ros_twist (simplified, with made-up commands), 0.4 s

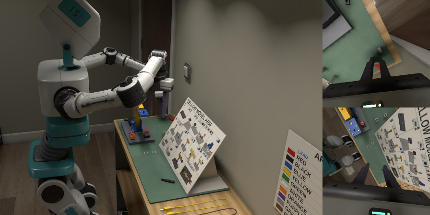R 430 -200 1075, -1 0 -100, 82 -57 0, 52. L 609 250 848, 16 -6 -98, 40 92 1, 20. Base. Camera 29 -1506 1706, 28 87 -40, 96 -29 3

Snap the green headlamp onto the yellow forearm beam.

right_twist: {linear: {x: 0.000, y: 0.000, z: 0.000}, angular: {x: 0.00, y: 0.00, z: 0.00}}
right_gripper: {position: 0.052}
left_twist: {linear: {x: -0.055, y: -0.062, z: 0.217}, angular: {x: 0.07, y: 0.04, z: -0.63}}
left_gripper: {position: 0.009}
cmd_vel: {linear: {x: 0.000, y: 0.000}, angular: {z: 0.000}}
